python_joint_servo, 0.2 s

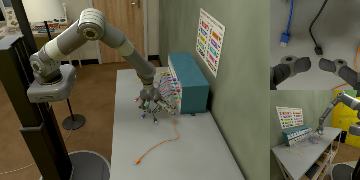R joints 29 52 34 107 -71 40 49, 609 -29 66, 11 -6 -99, 97 -23 13, 12, tips 0 -19 158, 30 124 157, 0 17 160, -30 125 157. Torso joints 890. Base. Camera 510 -1015 893, 0 83 -55, 100 -4 -5
arm.servo_j([0.504, 0.903, 0.601, 1.876, -1.236, 0.690, 0.862])
arm.gripper.move(0.012)
arm.move_thumb(0.000, -0.019, 0.158)
arm.move_index(0.030, 0.124, 0.157)
arm.move_middle(0.000, 0.017, 0.160)
arm.move_ring(-0.030, 0.125, 0.157)
torso.move(0.890)
base.move(0.000, 0.000, 0.000)

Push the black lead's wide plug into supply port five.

arm.servo_j([0.506, 0.903, 0.604, 1.876, -1.232, 0.696, 0.856])
arm.move_index(0.030, 0.125, 0.157)
